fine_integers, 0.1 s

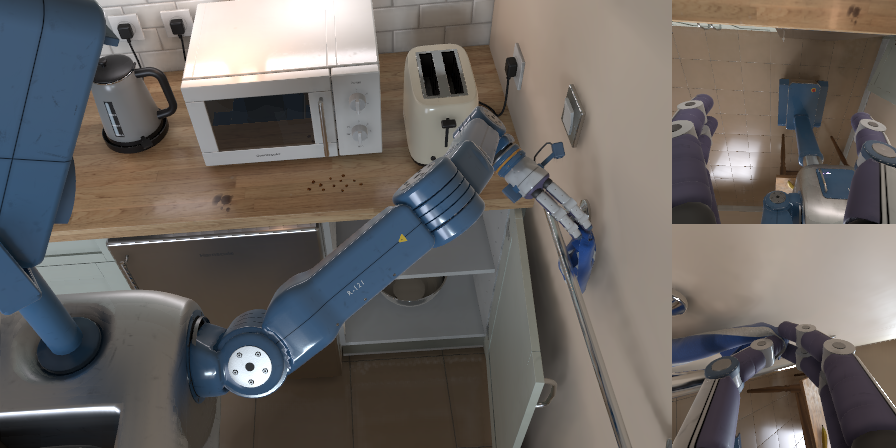R 346 -748 1202, -69 -63 -36, -55 15 82, 0, tips 0 -7 146, 12 3 148, -12 2 147. L 549 224 1438, 0 0 -100, 0 -100 0, 126, tips 0 75 145, 12 -74 147, -12 -74 147. Camera -340 -387 2070, 64 4 -76, -3 -100 -8
34635,-74848,120240,15210,-12046,-2233,0,0,-720,14605,1152,256,14759,-1151,176,14723,54918,22401,143776,-31409,1,59,12610,0,7514,14544,1151,-7408,14653,-1152,-7408,14653

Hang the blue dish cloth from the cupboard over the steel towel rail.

34692,-71519,119407,15712,-11372,-2596,0,0,1180,13605,1151,-1343,13959,-1151,-1324,13923,54862,22475,143796,-31416,1,30,12610,0,7514,14544,1151,-7408,14653,-1152,-7408,14653
